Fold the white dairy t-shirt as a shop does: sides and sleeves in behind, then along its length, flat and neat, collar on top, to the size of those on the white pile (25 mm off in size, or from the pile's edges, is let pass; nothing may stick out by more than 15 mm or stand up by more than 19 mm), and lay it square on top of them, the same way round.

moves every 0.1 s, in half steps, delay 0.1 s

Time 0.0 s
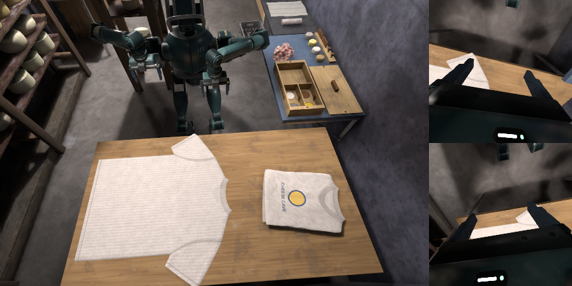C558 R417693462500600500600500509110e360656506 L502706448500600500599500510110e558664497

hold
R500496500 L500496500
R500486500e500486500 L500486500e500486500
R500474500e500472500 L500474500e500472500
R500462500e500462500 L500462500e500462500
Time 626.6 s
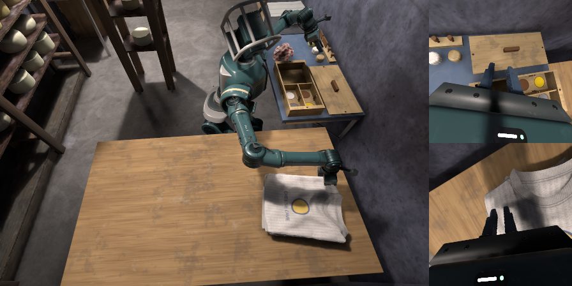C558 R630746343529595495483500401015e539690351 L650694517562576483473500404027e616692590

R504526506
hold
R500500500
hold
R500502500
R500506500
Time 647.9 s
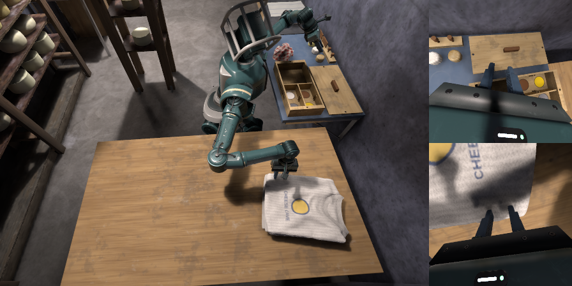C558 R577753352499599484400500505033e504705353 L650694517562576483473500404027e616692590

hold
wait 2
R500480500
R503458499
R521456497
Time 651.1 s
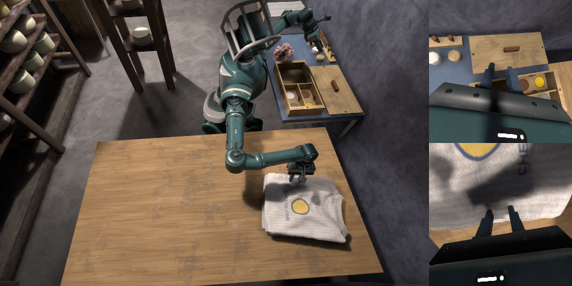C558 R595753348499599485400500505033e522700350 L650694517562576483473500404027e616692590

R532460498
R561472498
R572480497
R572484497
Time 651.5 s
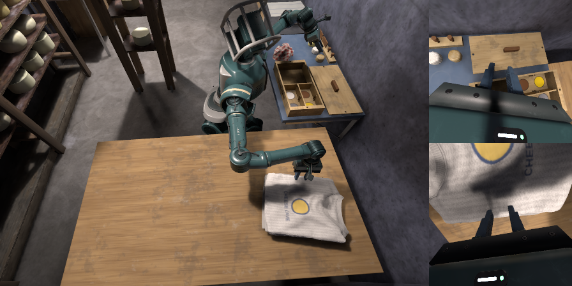C558 R602746348499599485400500505033e529697349 L650694517562576483473500404027e616692590

R564504499e560482509
R552528502
R530540501501500498500
R509542500
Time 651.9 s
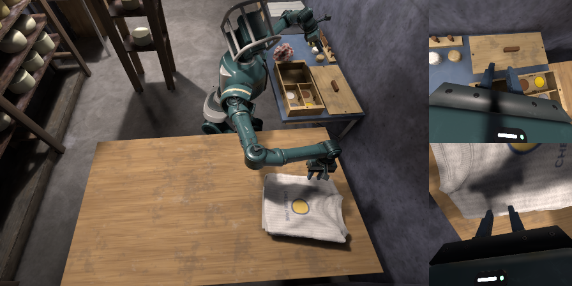C558 R616747347499599485400500505033e542694351 L650694517562576483473500404027e616692590

R498532499
R498520499
hold
R501504498
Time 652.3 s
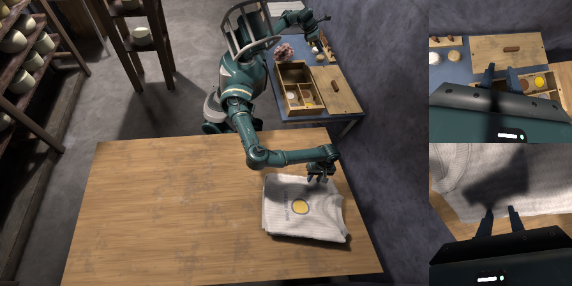C558 R617754347499599485400500505033e543696351 L650694517562576483473500404027e616692590

R499502497
R499502497
R499502497
R500502496
hold
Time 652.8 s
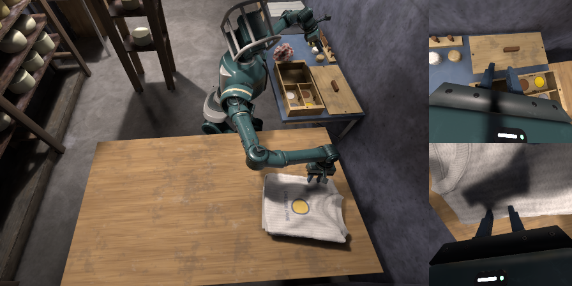C558 R617754347500599485400500505033e543696351 L650694517562576483473500404027e616692590

hold
hold
hold
R498476499
R500454496
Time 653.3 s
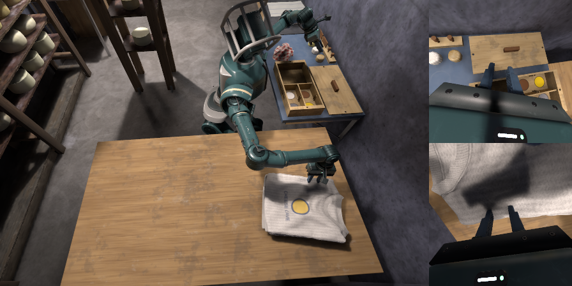C558 R617753347499599485400500505033e543696351 L650694517562576483473500404027e616692590

R500456476
R501470452
R500478438
R501484441
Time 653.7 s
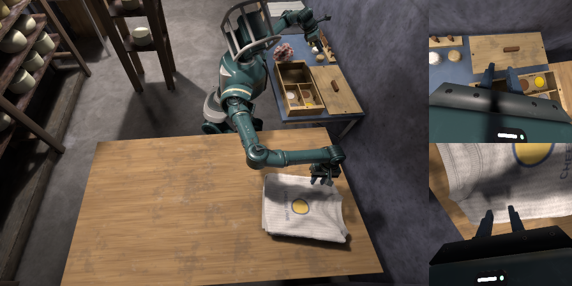C558 R617745339499599485400500505033e543694351 L650694517562576483473500404027e616692590

R501504456
R500528471
R501542485
R501546494
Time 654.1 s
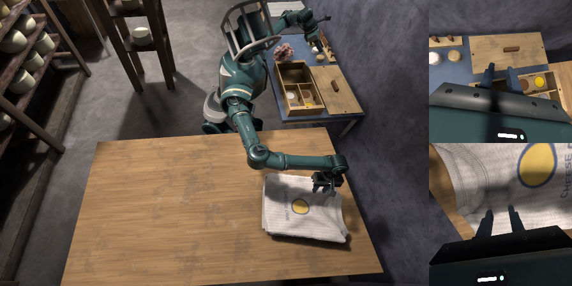C558 R617747331499599485400500505033e544695351 L650694517562576483473500404027e616692590

R501534498
R500520500
R499510502
hold
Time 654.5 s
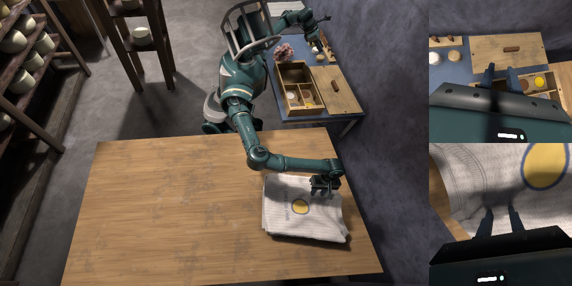C558 R617753330500599485400500505033e544697351 L650694517562576482473500404027e616692590

hold
R498480499
R494458499e496484500
R473458501e473486496
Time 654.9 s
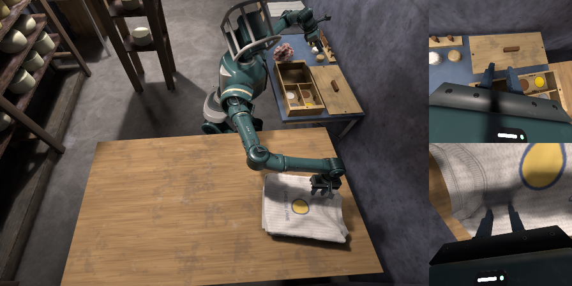C558 R617750330499599485400500505033e544697351 L650694517562576483473500404027e616692590

R448470502e451496492
R437478501e437504492
R439484502
R449504505
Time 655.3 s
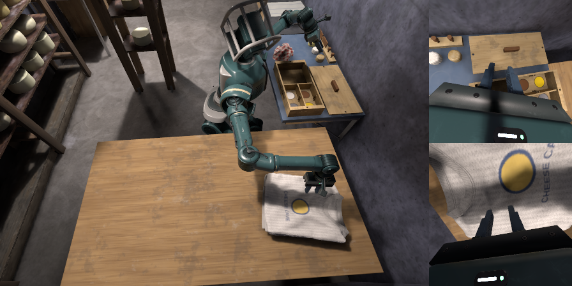C558 R606744331500599485400500505033e535695350 L650694517562576483473500404027e616692590

R464526505
R482542505
R495546502
R500536500
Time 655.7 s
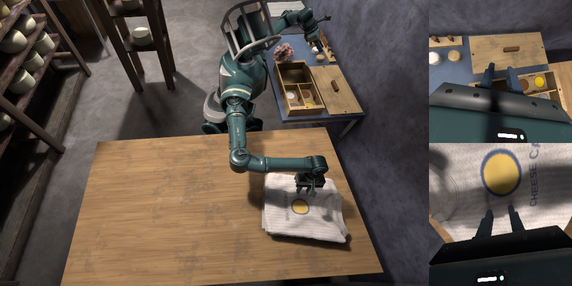C558 R600750332500599485400500505033e526698349 L650694517562576483473500404027e616692590

R500520500
R500508500
hold
hold
R500478500
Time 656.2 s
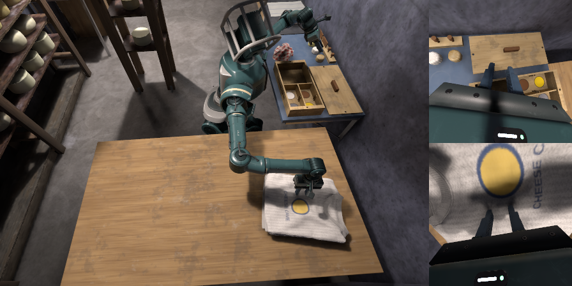C558 R600754332500599485400500505033e526699349 L650694517562576482473500404027e616692590

R502456496499502502500
R509462476496510500500
R520480454491520500500
R522488444490526502500
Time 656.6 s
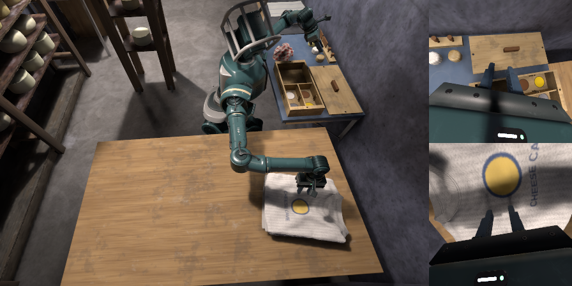C558 R600747330499599484400500508033e528698349 L650694517562576483473500404027e616692590

R522488444491526500500
R522488444489524499500
R523490442488524501500
R523490442488524501500e549484510
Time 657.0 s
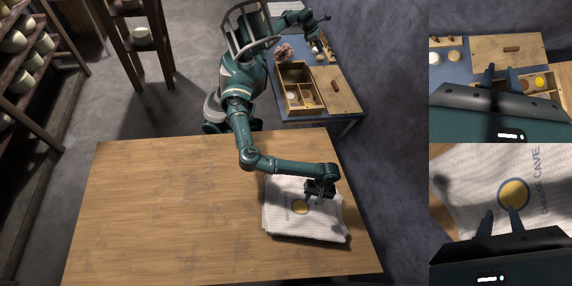C558 R605745317494597477404501527033e537696350 L650694517562576483473500404027e616692590

R522492444491524500500
R523508447494514499500
R523530451
R515542469
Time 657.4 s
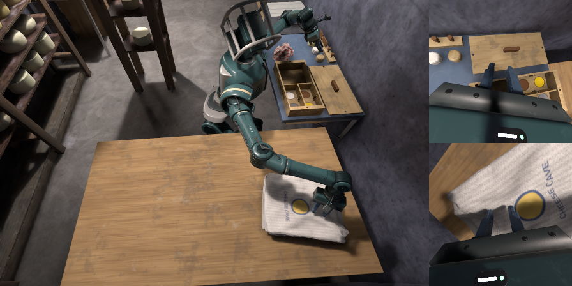C558 R610744305490596473409502541033e549694353 L650694517562576483473500404027e615692590

R505544489
R502532501
R501518503
R501510503
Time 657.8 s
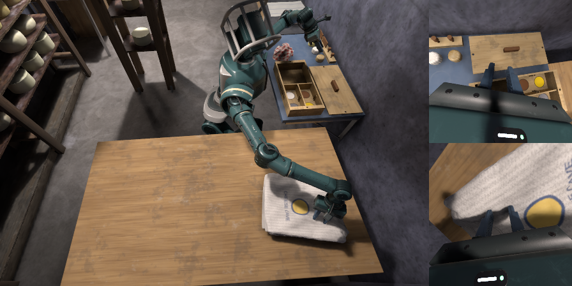C558 R612752301490595472409502541033e553697353 L650694517562576483473500404027e615692590

R501506503
R503502504
R502502505
R504502506
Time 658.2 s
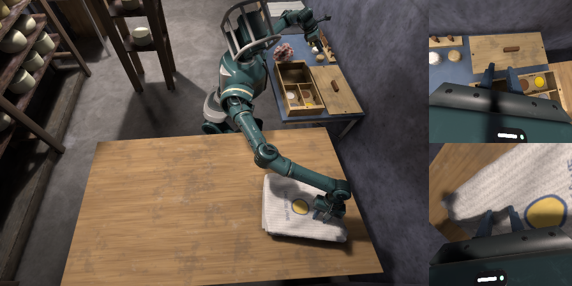C558 R612753302490595472409503541033e553697353 L650694517562576483473500404027e615692590

R505502504
R503502504
hold
hold
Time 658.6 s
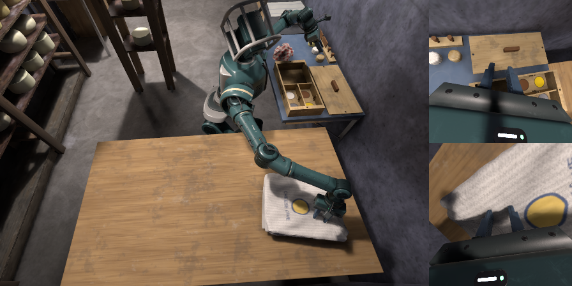C558 R613753302490595472409503541033e553697353 L650694517562576483473500404027e615692590

hold
hold
R500478500
R501458498
R509462491495490502500
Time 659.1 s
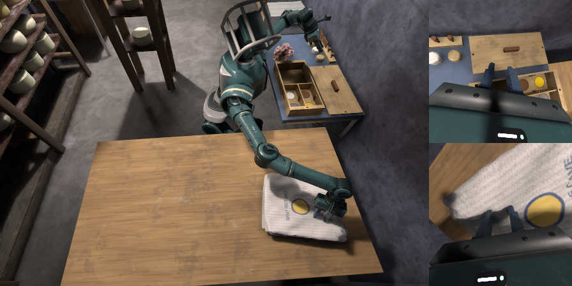C558 R613750302490595472409502541033e553696353 L650694517562576483473500404027e615692590

R517478479487480505500
R521488474484476506500
R521488474484476506500
R521488474482476505500
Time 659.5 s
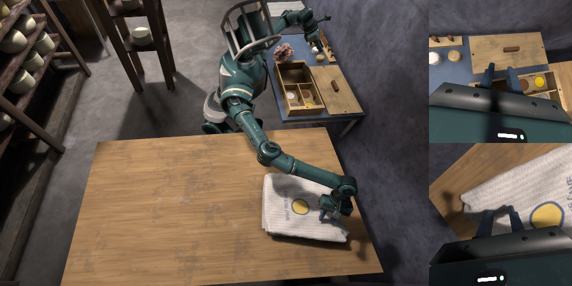C558 R616745298492592462404502527033e555695354 L650694517562576483473500404027e615692590

R521488474482476505500
R523488475484476506500
R520490476485478504500
R519508478490486502500
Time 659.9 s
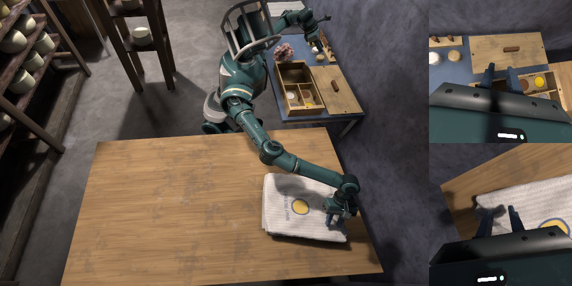C558 R621743293496587450400500509033e557694355 L650694517562576483473500404027e615692590

R518528480497494501500
R514544489
R506548496
R500536500
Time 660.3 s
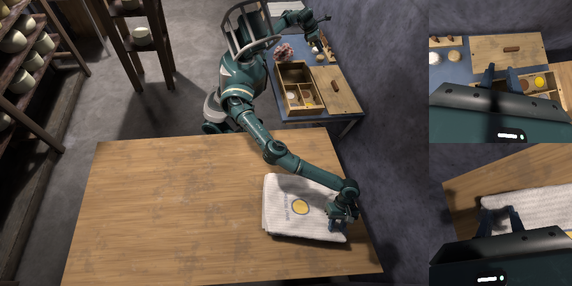C558 R624749289497585448400500505033e562697357 L650694517562576483473500404027e615692590

R499522502
hold
hold
R502506501
hold
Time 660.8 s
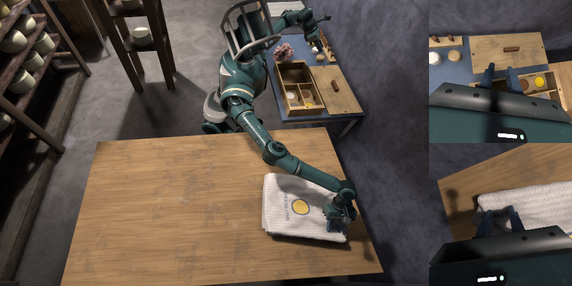C558 R624752289498585447400500505033e562699357 L650694517562576482473500404027e615692590

R501506503
hold
hold
R501484503
R499460497
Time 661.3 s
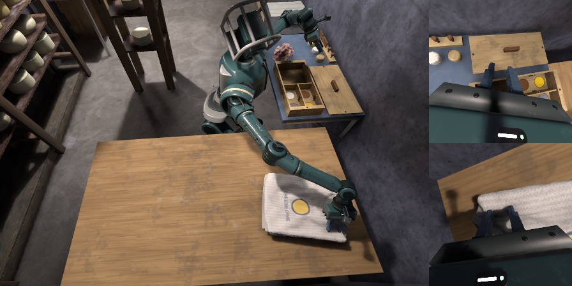C558 R624752290498585447400500505033e562699357 L650694517562576483473500404027e615692590

R490448473
R482456454
R486488460
R493520481
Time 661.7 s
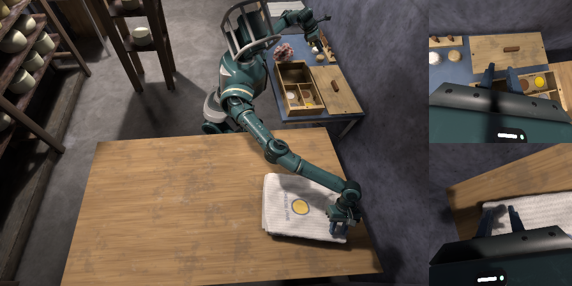C558 R622743285497585448400500505033e564696358 L650694517562576483473500404027e615692590

R496542494
R499548497
R500536500
R500520500
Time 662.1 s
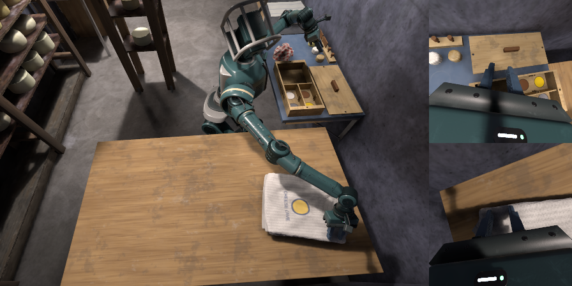C558 R621751282497585448400500505033e566700359 L650694517562576483473500404027e615692590

R500510500
hold
R501504503
hold
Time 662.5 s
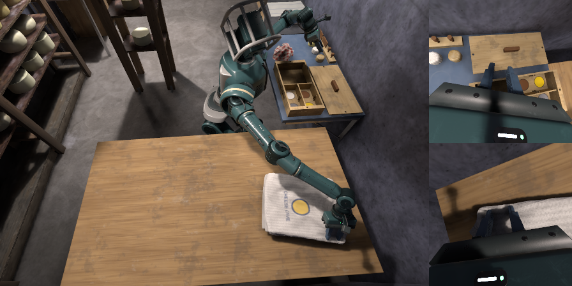C558 R621753282498585448400500505033e566701359 L650694517562576482473500404027e615692590

R501504503
hold
hold
R501504503
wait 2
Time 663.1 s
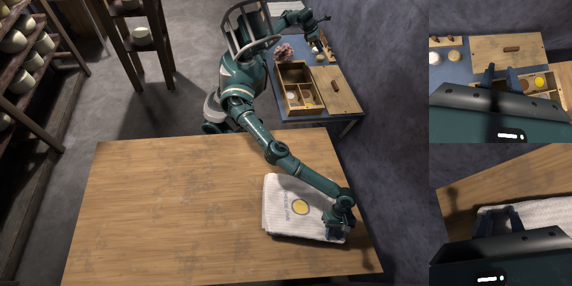C558 R621753282498585447400500505033e565701358 L650694517562576483473500404027e615692590

hold
R499480502
R495458502
R466456502
R437468501
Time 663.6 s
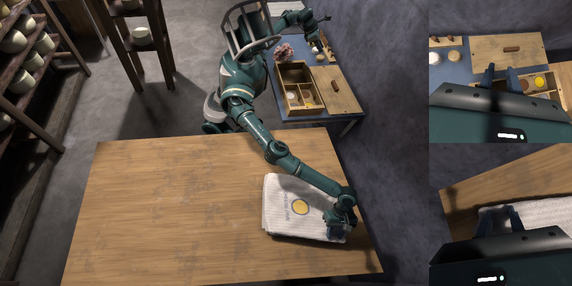C558 R621749283498585448400500505033e564699358 L650694517562576483473500404027e615692590

R422476501e400480468
R425480504500500500500
R438502506
R455526505
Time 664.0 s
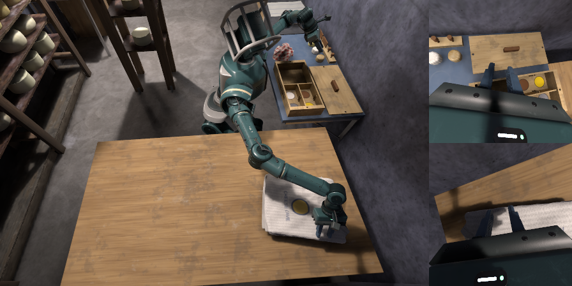C558 R606743284498585448400500504033e544695351 L650694517562576483473500404027e616692590

R479544503
R493546501
R500534500
R500520500
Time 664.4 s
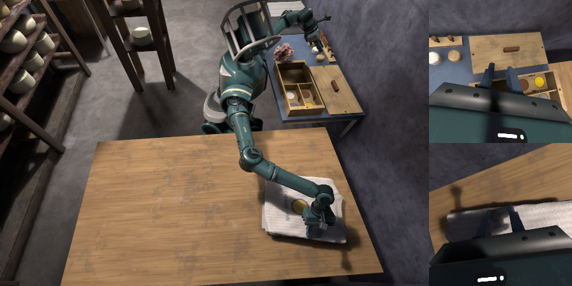C558 R600750284498585448400500505033e537698350 L650694517562576483473500404027e616692590

R502508501
R501504503
hold
hold
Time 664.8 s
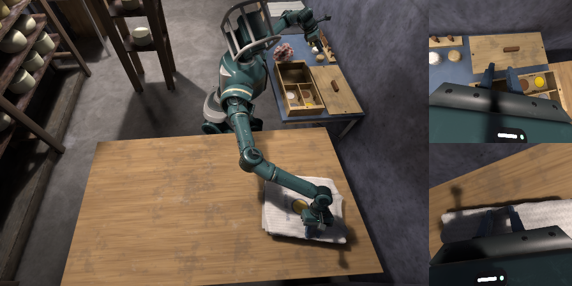C558 R600753285498585448400500505033e537698350 L650694517562576483473500404027e616692590

R501502503
hold
hold
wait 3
R499478502
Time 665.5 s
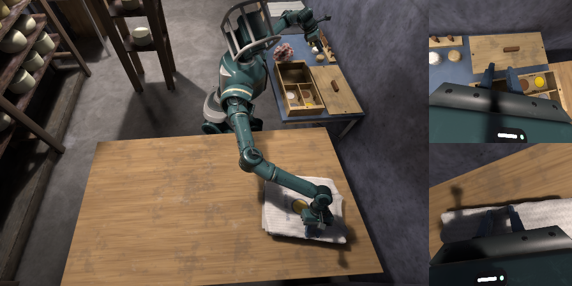C558 R600753285497585447400500505033e537698350 L650694517562576483473500404027e616692590

R495458502
R466458502
R435470502
R420476504
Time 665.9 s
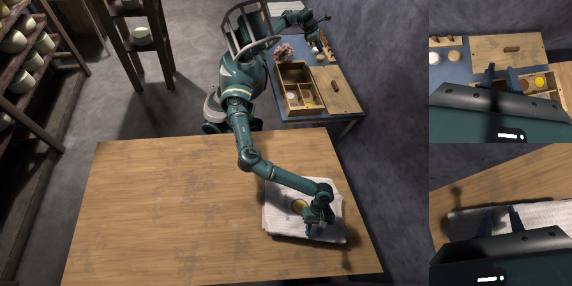C558 R597746286498585448400500504033e533697350 L650694517562576483473500404027e616692590

R424480506
R439502507
R455526505
R476544504
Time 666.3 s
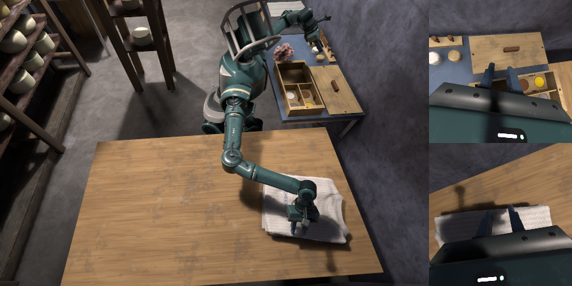C558 R582743287498585448400500504033e517701350 L650694517562576482473500404027e616692590

R493546501
R500534500
R500520500
R502510501
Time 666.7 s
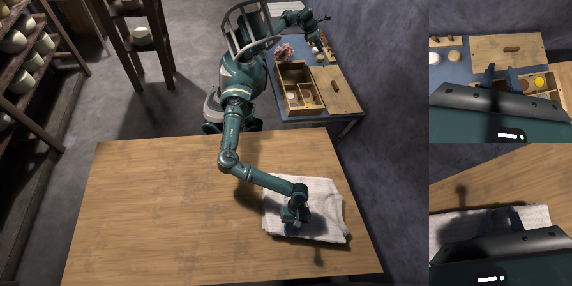C558 R578752287498585448400500505033e514703351 L650694517562576483473500404027e616692590

hold
R501502503
hold
hold
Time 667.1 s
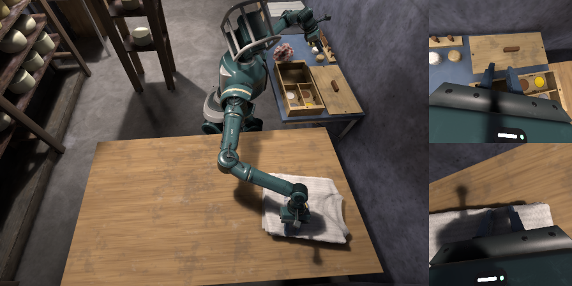C558 R579753288498585448400500505033e514703351 L650694517562576483473500404027e616692590

R499502502
hold
hold
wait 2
R500478500
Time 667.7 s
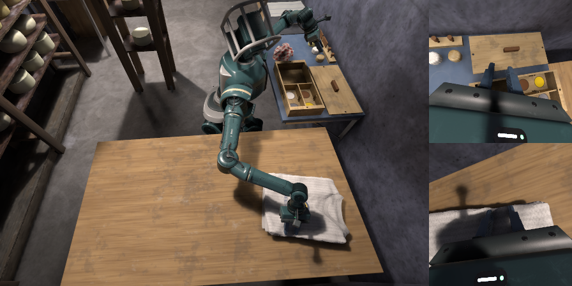C558 R579753288498585448400500505033e514703351 L650694517562576483473500404027e616692590

R503458504
R514458518
R527470533
R533476538
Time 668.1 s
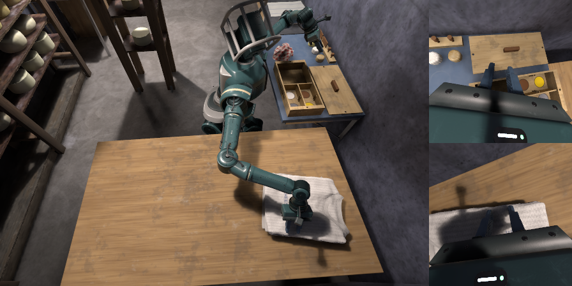C558 R580746290498585448400500505033e514702351 L650694517562576483473500404027e616692590

R531480537
R524502533
R518526526
R511542514
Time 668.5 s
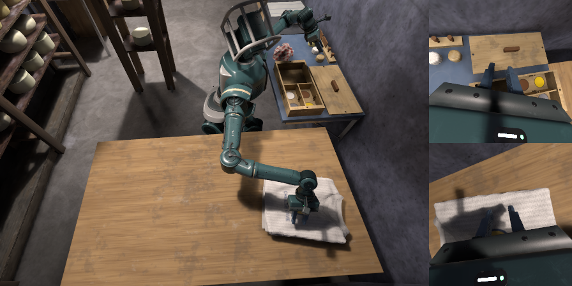C558 R586743298498585448400500505033e517701350 L650694517562576483473500404027e616692590

R505546504
R500536500
R498520499
R500508500
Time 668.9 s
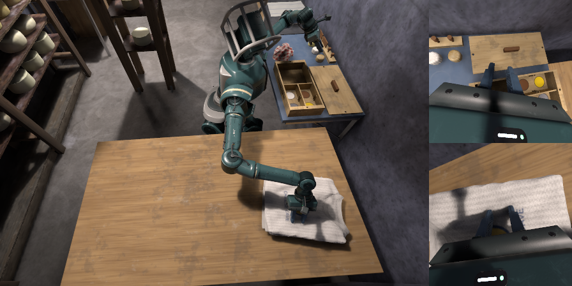C558 R588752300497585448400500505033e518702350 L650694517562576483472500404027e616692590

hold
hold
hold
hold
R498484499
